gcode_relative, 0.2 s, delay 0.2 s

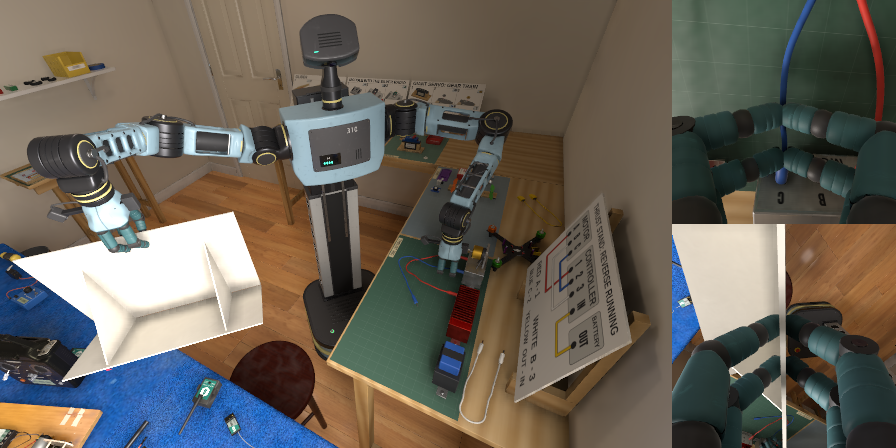R 404 -551 391, -17 0 -99, -99 0 17, 0, tips 19 -6 130, 19 6 130, -19 6 130, -19 -6 130. L 420 240 21, 4 4 -100, -75 66 0, 0, tips 19 5 110, 19 -7 110, -19 -6 110, -19 6 110. Base. Camera 1009 -254 800, -76 18 -62, 29 96 -8

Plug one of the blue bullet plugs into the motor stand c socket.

T1 G91 G1 X0.4 Y0.3 Z0.0
T2 G91 G1 X-0.9 Y-0.9 Z-0.2
M100 (base) 0.3 0.3 0.0
